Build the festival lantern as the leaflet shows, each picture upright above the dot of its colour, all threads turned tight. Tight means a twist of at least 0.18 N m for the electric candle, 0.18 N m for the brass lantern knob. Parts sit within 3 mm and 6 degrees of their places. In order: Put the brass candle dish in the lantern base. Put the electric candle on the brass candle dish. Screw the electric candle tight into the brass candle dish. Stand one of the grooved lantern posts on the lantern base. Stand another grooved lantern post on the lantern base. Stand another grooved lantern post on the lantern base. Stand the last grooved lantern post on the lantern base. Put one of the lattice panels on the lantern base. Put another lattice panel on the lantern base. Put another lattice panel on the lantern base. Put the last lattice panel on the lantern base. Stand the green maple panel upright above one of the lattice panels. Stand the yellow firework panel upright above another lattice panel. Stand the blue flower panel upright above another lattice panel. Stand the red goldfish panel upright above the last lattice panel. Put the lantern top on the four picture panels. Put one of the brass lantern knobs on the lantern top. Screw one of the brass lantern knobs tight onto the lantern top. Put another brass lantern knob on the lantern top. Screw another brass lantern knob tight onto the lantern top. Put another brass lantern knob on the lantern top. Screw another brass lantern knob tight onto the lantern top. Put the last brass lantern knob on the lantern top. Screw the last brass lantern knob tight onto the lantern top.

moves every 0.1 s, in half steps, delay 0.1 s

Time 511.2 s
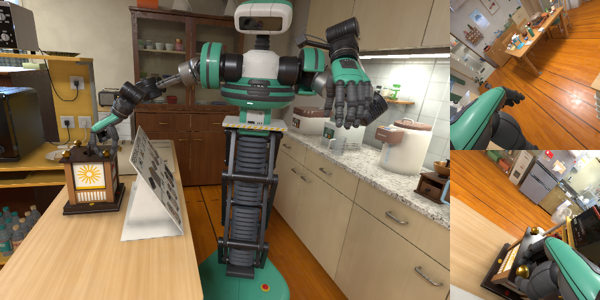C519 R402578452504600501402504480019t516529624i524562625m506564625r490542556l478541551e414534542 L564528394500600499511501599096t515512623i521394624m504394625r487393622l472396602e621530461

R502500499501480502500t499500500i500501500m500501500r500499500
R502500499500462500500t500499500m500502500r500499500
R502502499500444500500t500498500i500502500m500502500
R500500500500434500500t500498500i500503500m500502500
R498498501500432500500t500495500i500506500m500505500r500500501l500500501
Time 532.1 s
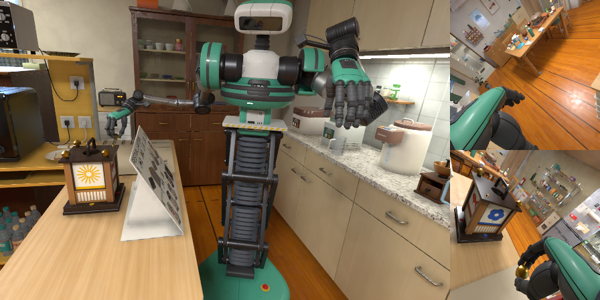C519 R375586531487597481448477417019t515527624i524561625m507562625r490543556l478542551e472553588 L564528394500600499511501599096t515512623i521394624m504394625r487393622l472396602e621530461

R533466408491460504500
R533466408492460503500
R533464408492460503500
R533464408491462501500
R533464408491462501500
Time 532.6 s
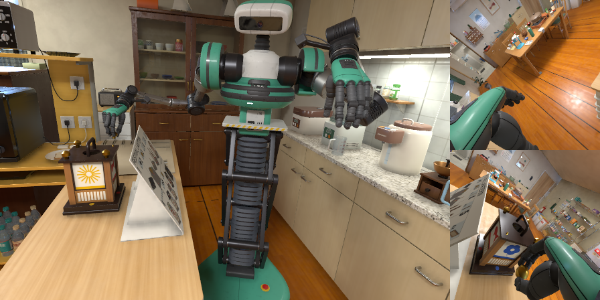C519 R385577507492595471481470407019t515527624i524561625m507562625r490543556l478542551e463554585 L564528394500600499511501599096t515512623i521394624m504394625r487393622l472396602e621530461

R533466408490462499500
R532466411490462499500e441496470
R527478425493468500500
R517506453496478501500
R508524480
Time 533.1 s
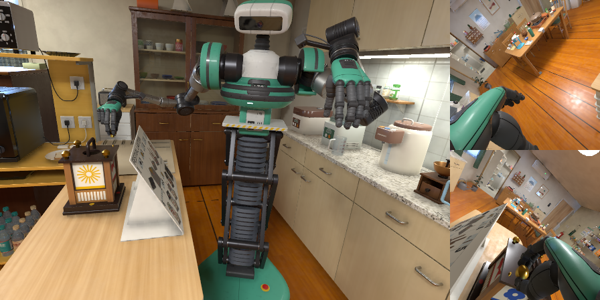C519 R393570486502593464510464407019t515527624i524561625m507562625r490543556l478542551e449554578 L564528394500600499511501599096t515512623i521394624m504394625r487393622l472396602e621530461

R502520496
hold
hold
hold
R502506499
R503512498502498499500
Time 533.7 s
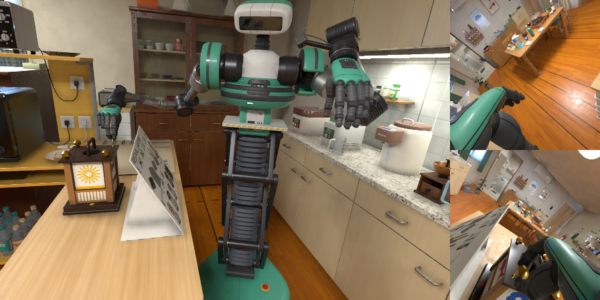C519 R393574485503593463512463408019t515527624i524561625m507562625r490543556l478542551e449555576 L564528394500600499511501599096t515512623i521394624m504394625r487393622l472396602e621530461

R503512498
R502510499502500499500
R500508500
hold
R499502498
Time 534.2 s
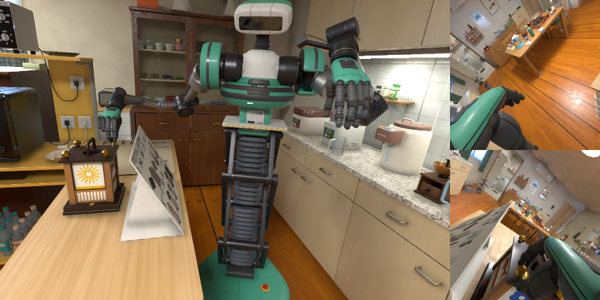C519 R394577484504593464512464407019t515527624i524561625m507562625r490543556l478542551e449555576 L564528394500600499511501599096t515512623i521394624m504394625r487393622l472396602e621530461

R499500496
R501500494
R501500494503500501500
R501500494513500501500
R502498492526500502500
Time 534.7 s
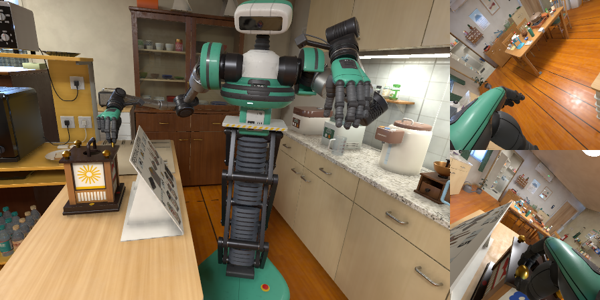C519 R394577483504594465512465407019t515527624i524561625m507562625r490543556l478542551e448555575 L564528394500600499511501599096t515512623i521394624m504394625r487393622l472396602e621530461

R502498489534500504500
R502498489535500506500
R501498490535500506500
R501500490535500506500
R501500494524500503500
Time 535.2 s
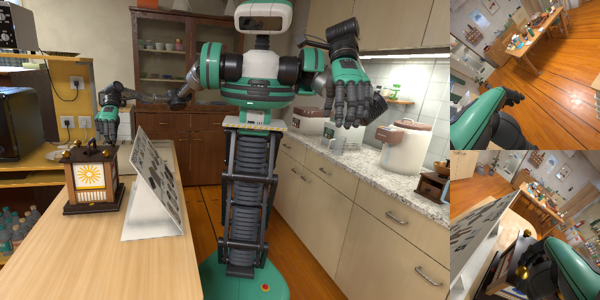C519 R394577482501600491513491401019t516528624i524561625m507562625r490543556l478542551e438547575 L564528394500600499511501599096t515512623i521394624m504394625r487393622l472396602e621530461

R502502499
hold
hold
R498500501498536501500
R498500501497574502500
